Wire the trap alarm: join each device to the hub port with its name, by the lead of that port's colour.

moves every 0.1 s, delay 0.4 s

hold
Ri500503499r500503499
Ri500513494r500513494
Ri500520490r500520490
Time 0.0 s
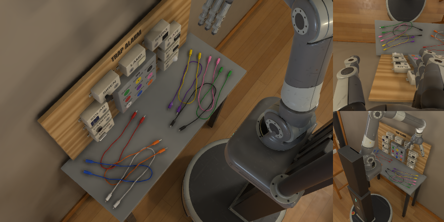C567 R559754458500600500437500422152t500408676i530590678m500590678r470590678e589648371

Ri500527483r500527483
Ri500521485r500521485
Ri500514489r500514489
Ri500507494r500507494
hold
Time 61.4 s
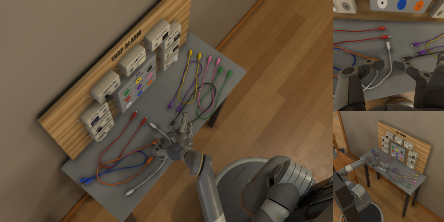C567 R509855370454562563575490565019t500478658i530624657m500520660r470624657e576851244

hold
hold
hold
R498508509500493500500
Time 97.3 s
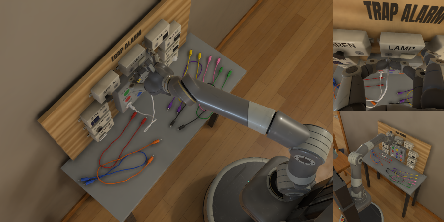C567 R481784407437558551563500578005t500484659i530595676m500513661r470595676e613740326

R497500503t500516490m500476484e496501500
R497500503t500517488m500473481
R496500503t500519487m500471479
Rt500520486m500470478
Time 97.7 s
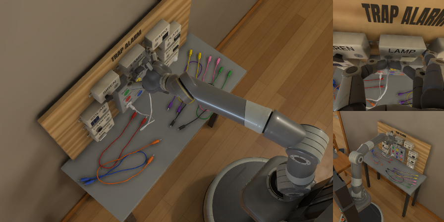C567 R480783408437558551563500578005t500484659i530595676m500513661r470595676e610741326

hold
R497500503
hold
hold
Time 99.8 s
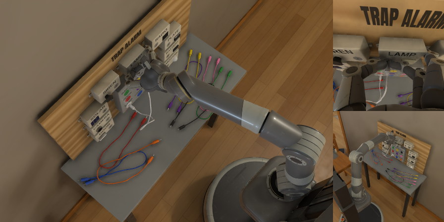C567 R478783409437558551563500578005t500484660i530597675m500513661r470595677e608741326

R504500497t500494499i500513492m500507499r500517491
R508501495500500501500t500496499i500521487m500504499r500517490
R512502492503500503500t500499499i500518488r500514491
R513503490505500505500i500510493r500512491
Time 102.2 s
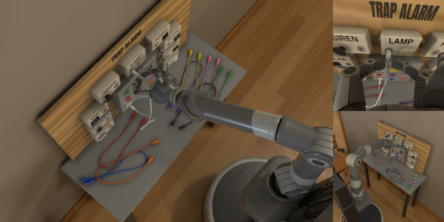C567 R484786404428539558563500578013t500481658i530624657m500517660r470619662e622738324

R499500501t500505500m500495500
R497500503t500505499m500494499
R495500505t500502499m500497499
R493499506t500506496i500498502m500490494r500504496
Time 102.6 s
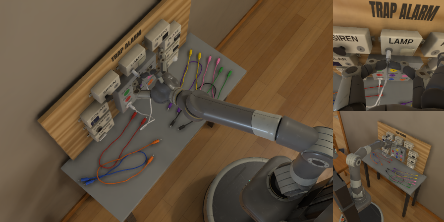C567 R484786404428539558563500578003t500484658i530624657m500511660r470619662e622738324

R491500508t500511493i500496504m500482489r500501499
R490500509t500515491i500493506m500475484r500497502
R491501508i500492506r500495504
R490502508i500492506r500495503
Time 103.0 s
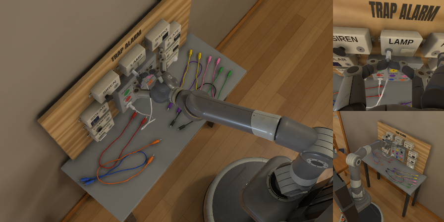C567 R484786405428539558563500578000t500486659i530624657m500510661r470619662e620738323

R490502508i500492506r500497502
R490502509i500492505r500498501
R491502507i500492505
R493502506i500492505
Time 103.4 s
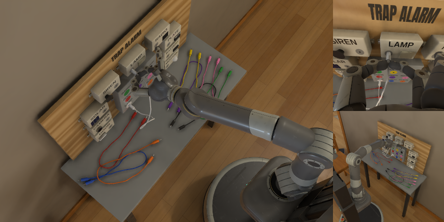C567 R483785406428539558563500578001t500487657i530618662m500511660r470612667e618739323

R496502503i500492505r500504498
R498502502i500492504
R499502501i500492504
R498503502499500500500
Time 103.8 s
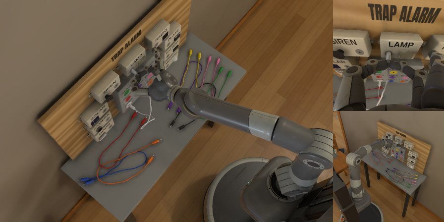C567 R482785406428539558563500578001t500487657i530608669m500511660r470604673e618739323

Ri500496502r500499501
hold
hold
R498502501t500513492i500502499m500478485r500501499
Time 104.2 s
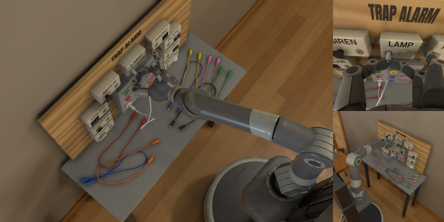C567 R483785406428539558563500578000t500486658i530598674m500510661r470607671e619739323

R499502500t500505496i500514493m500490492r500507495
R500502500t500495500i500524486m500504498r500511492
Rt500492501i500522486m500509500r500511492
R501501499t500491502i500516487m500511501r500510492
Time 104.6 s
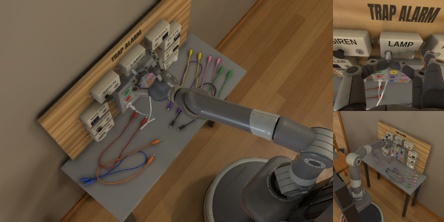C567 R483785406428539558563501578000t500486658i530595676m500510661r470606671e619739323

R503500498t500494501i500507494m500508501r500508493
R510498491499500499500i500505496m500503500
R520495483498500498500t500499500r500505496
R530493476496500495500m500499500
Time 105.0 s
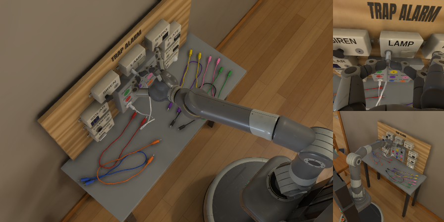C567 R483786406428539558563500578010t500482658i530619662m500515660r470618663e619739323

R537494471493500491500
R541495467489500487500
R543497464486500483500e534503515
R543500464484500480500e523503514
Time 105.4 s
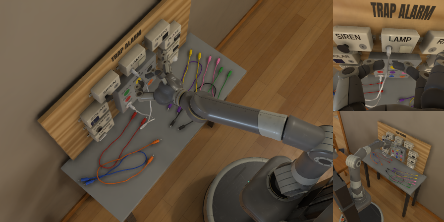C567 R489785401429542557563500578019t500478658i530624658m500520660r470623659e626738324

R541503465483499479500e512503509
R538504467484499480500e504501504
R534504470485500482500
R526504477488500485500
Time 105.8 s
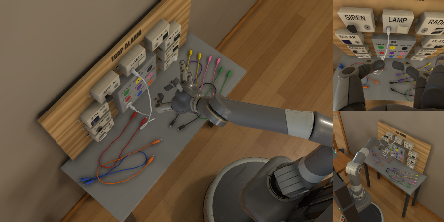C567 R508783386440564549563500577019t500478658i530625657m500520660r470625657e644738329

R518504483491500489500
R510503491494500493500
hold
hold
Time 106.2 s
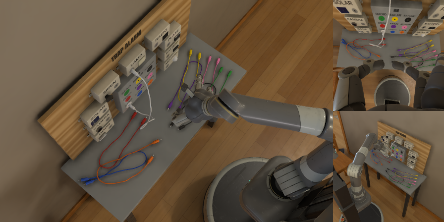C567 R524785373460586532563500578019t500478658i530625657m500520660r470625657e648739332

hold
hold
R500501500
R499503499500500499500
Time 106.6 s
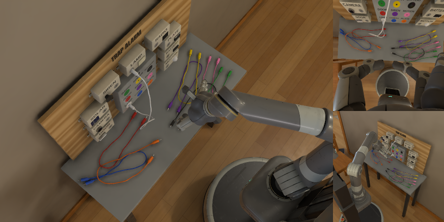C567 R528786369467591526563500578019t500478658i530625657m500520660r470625657e647739332

R498506498499500498500
R497510497498500497500
R497514496497501496500
R497518495496501495500
R497521495496501495500e485499498
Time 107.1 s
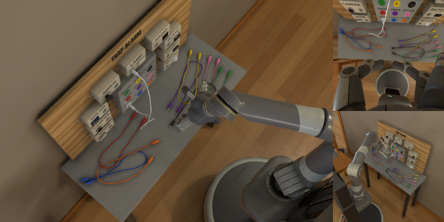C567 R528787369468591526563500578019t500478658i530625657m500520660r470625657e646739331

R497522494495501494500e483499498
R497524492495502493500e479499494
R496526490495502493500e477499491
R497528490494502492500e475500489
